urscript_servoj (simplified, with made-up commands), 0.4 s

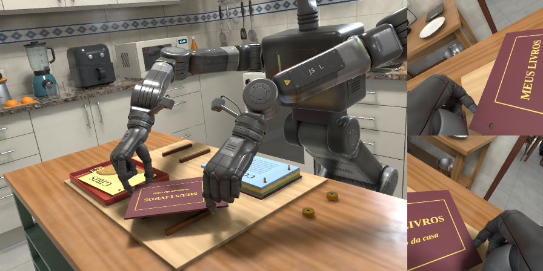R joints 101 16 -108 60 -95 41 -129, 695 -36 60, -1 25 -97, 100 9 1, 21, tips 14 22 124, 14 72 126, 6 44 68, -10 41 61, -21 40 55. L joints 112 36 -121 86 72 -44 70, 637 184 59, 2 -13 -99, -100 -9 -1, 21, tips 14 -21 124, 14 -70 126, 6 -43 69, -10 -41 61, -21 -40 55. Torso joints 238. Base. Camera 1058 671 395, -61 -74 -29, -75 65 -12
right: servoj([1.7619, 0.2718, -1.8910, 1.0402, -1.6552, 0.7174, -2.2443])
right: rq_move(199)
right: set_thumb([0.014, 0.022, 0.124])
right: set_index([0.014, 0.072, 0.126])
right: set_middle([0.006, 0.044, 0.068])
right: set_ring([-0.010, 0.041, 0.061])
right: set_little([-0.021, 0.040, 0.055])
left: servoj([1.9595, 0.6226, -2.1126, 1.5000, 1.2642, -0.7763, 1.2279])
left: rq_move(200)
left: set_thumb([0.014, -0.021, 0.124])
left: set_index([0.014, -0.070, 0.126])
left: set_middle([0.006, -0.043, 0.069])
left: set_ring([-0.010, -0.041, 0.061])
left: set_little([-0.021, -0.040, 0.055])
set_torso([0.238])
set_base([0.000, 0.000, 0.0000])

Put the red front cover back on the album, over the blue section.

right: servoj([1.7805, 0.2709, -1.8763, 1.0385, -1.6330, 0.7438, -2.2617])
right: rq_move(239)
right: set_thumb([0.015, 0.027, 0.124])
right: set_index([0.015, 0.065, 0.125])
right: set_little([-0.020, 0.040, 0.056])
left: servoj([1.9861, 0.6180, -2.1105, 1.4932, 1.3092, -0.7911, 1.1969])
left: rq_move(240)
left: set_thumb([0.016, -0.027, 0.123])
left: set_index([0.015, -0.065, 0.125])
left: set_little([-0.021, -0.040, 0.056])
set_torso([0.241])
set_base([0.000, 0.000, 0.0002])
